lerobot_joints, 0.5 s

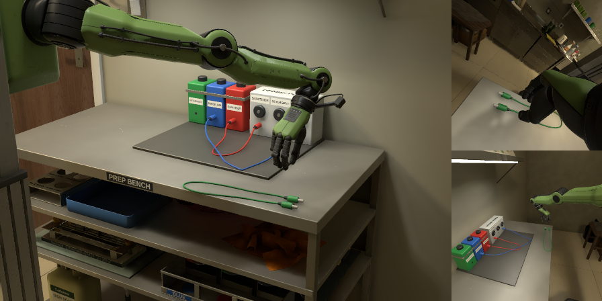R joints 65 38 6 -111 146, 423 -537 104, 0 10 -100, -99 14 1, 27, tips 15 26 124, 24 68 125, 6 68 125, -10 40 66. Torso joints 735. Base. Camera -844 -1140 654, 80 50 -35, 53 -85 0
{"j1.pos": 65.2, "j2.pos": 38.2, "j3.pos": 5.8, "j4.pos": -111.1, "j5.pos": 146.1, "grip.pos": 28, "thumb_x.pos": 15.1, "thumb_y.pos": 25.5, "thumb_z.pos": 124.4, "index_x.pos": 23.6, "index_y.pos": 67.6, "index_z.pos": 125.1, "middle_x.pos": 6.1, "middle_y.pos": 68.1, "middle_z.pos": 125.4, "ring_x.pos": -9.8, "ring_y.pos": 40.1, "ring_z.pos": 66.0, "t1.pos": 735.5, "forward.pos": 0.0, "left.pos": 0.0, "turn_left.pos": 0.0}

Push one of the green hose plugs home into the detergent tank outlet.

{"j1.pos": 56.3, "j2.pos": 34.0, "j3.pos": 14.7, "j4.pos": -112.0, "j5.pos": 149.2, "grip.pos": 28, "thumb_x.pos": 15.3, "thumb_y.pos": 24.8, "thumb_z.pos": 124.4, "index_x.pos": 23.6, "index_y.pos": 67.3, "index_z.pos": 125.4, "middle_x.pos": 5.9, "middle_y.pos": 68.7, "middle_z.pos": 125.2, "ring_x.pos": -9.8, "ring_y.pos": 40.6, "ring_z.pos": 65.8, "t1.pos": 735.6, "forward.pos": 0.0, "left.pos": 0.0, "turn_left.pos": 0.0}
